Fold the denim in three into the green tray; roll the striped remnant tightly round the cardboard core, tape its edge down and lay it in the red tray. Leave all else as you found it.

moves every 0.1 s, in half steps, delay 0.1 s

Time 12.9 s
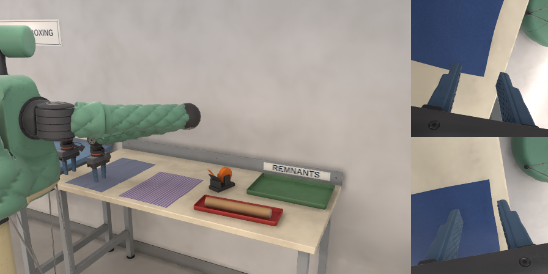C517 R368689692500600500453500412043e480597649 L322689717500600500452500412043e213587757

R492550512503506500500 L509550508501504499500
R492558512 L506558508501506501500
R495546509 L506546506e521520509
R497538500500502500500 L503538500e519518507
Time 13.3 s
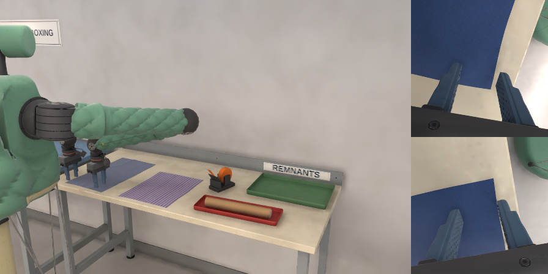C517 R367698694500600500450500413043e478603650 L324698719500600500450500414043e216591758

R498530496 L501528496501500499500e513514504
R498516496 L500516497
R500510497500500500497 L500510497500500500497
hold
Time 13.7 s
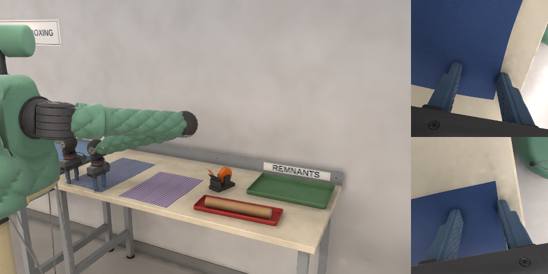C517 R366702695500600500450500414043e476606651 L324702719500600500450501414043e218593759

hold
hold
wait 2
R503510500500500500492 L500508500501500499492
R504510501500500500490 L501508501501500499490
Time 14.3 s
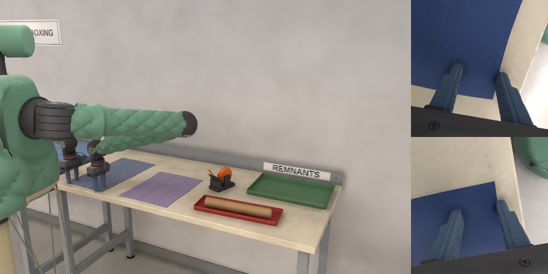C517 R366702695500600500450500414033e476607651 L324702719500600500449500414033e218593759

R504508501500500500493 L501508501500500500493
R504508501500500500490 L503508503500498500490
R504506501 L502506504
R504506501500500500490 L502506504500500500490
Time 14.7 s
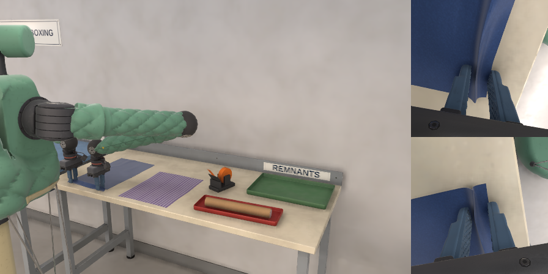C517 R367702695500600500450500413021e476606651 L324702719500600500450500413021e218593759

R504506504500500500490 L503506503500500500490
R503504503500500500494 L503504503500500500494
R506504506500500500494 L503504506501500499494
R506504506 L504504507501500499494
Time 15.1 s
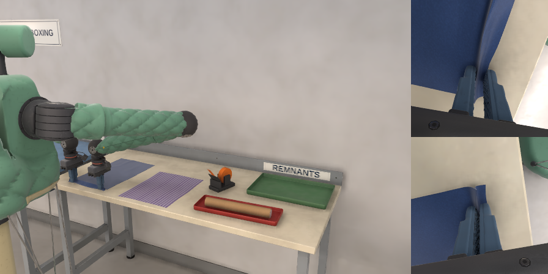C517 R367702696500600500450500413002e477606651 L325702720501600500450500414003e219593759

R506504506 L503504506
R506504503 L504504504
R504504501 L503504503
R504502501 L503502503
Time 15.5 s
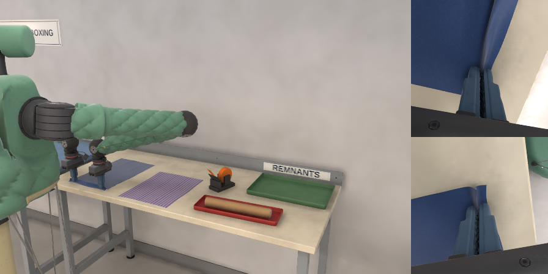C517 R368702698500600500450500413002e477606651 L326702721501600500450501414003e219593759

R504486504e500490503 L502486504500500500500
R504472504e503478503 L503470506499500501500
R501472501 L503472503
hold
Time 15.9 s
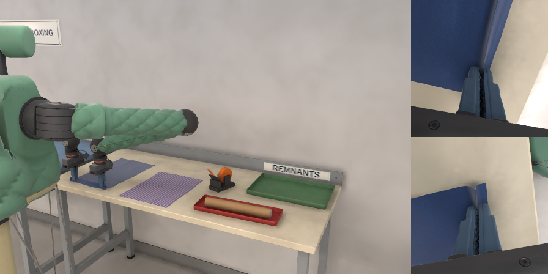C517 R369699699500600500450500413002e477603651 L326699723500600499450500414003e218590759

L500496494
hold
hold
hold
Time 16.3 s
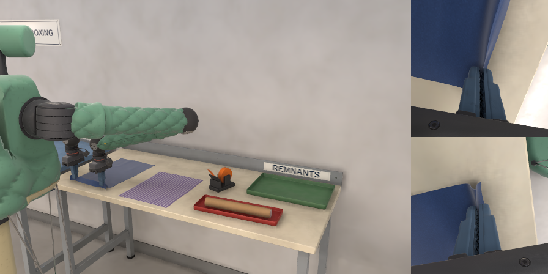C517 R369698699500600500450500413002e477602651 L326698723500600499450500414003e218590759

hold
R501500496 L500498494
hold
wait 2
R507466510 L507468510
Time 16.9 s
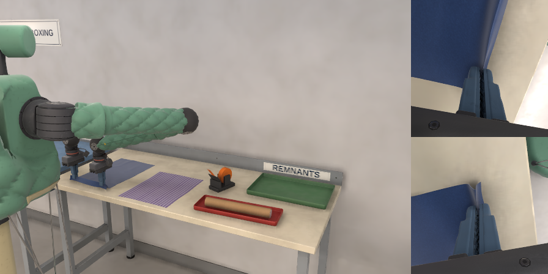C517 R369699698500600500450500413002e477603651 L326698722500600499450500414003e218590759

R513436521 L513438524
R519420532 L521418533e500452503
R521424536 L523422536
R529424547 L531424549
